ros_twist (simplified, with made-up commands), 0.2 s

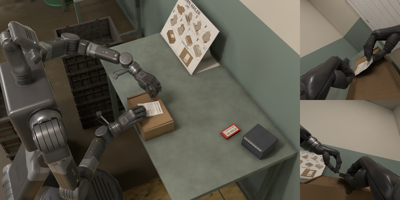R 439 5 106, 88 32 -34, 43 -27 86, 0, tips 17 41 124, 21 52 125, 4 53 124, -12 49 121, -28 50 109. L 518 55 114, 25 -48 -84, -22 82 -53, 0, tips 13 -44 122, 22 -51 126, 3 -51 125, -13 -51 122, -28 -73 109. Base. Camera 71 -1004 1415, 25 60 -76, 91 -41 -3

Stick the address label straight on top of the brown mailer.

right_twist: {linear: {x: 0.003, y: -0.002, z: 0.000}, angular: {x: -0.01, y: 0.01, z: 0.01}}
right_gripper: {position: 0.000}
right_thumb: {thumb_x: 0.000, thumb_y: 0.000, thumb_z: 0.000}
right_index: {index_x: 0.000, index_y: 0.000, index_z: 0.000}
right_middle: {middle_x: 0.000, middle_y: 0.000, middle_z: 0.000}
right_ring: {ring_x: 0.000, ring_y: 0.000, ring_z: 0.000}
right_little: {little_x: 0.000, little_y: 0.000, little_z: 0.000}
left_twist: {linear: {x: 0.001, y: -0.002, z: 0.000}, angular: {x: 0.00, y: 0.00, z: 0.00}}
left_gripper: {position: 0.000}
left_thumb: {thumb_x: 0.000, thumb_y: 0.000, thumb_z: 0.000}
left_index: {index_x: 0.000, index_y: 0.000, index_z: 0.000}
left_middle: {middle_x: 0.000, middle_y: 0.000, middle_z: 0.000}
left_ring: {ring_x: 0.000, ring_y: 0.000, ring_z: 0.000}
left_little: {little_x: 0.000, little_y: 0.000, little_z: 0.000}
cmd_vel: {linear: {x: 0.000, y: 0.000}, angular: {z: 0.00}}
